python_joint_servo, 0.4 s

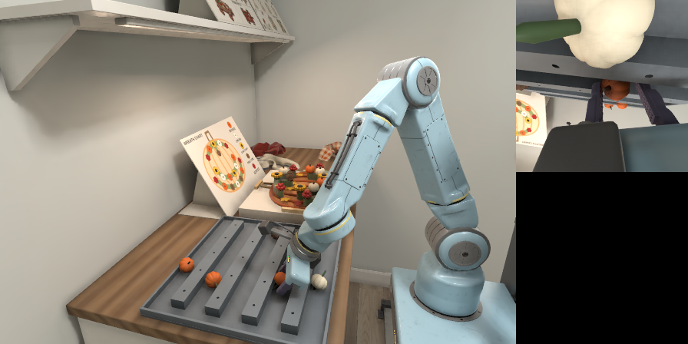R joints -6 18 37 130 -83 44 -104, 445 198 895, 51 -12 -85, -17 96 -23, 43. Torso joints 408. Base. Camera 291 802 1363, 30 -89 -34, -95 -31 -4
arm.servo_j([-0.113, 0.320, 0.643, 2.263, -1.457, 0.765, -1.822])
arm.gripper.move(0.043)
torso.move(0.408)
base.move(0.000, 0.000, 0.000)

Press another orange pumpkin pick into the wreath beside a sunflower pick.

arm.servo_j([-0.114, 0.321, 0.642, 2.261, -1.455, 0.769, -1.821])
arm.gripper.move(0.000)
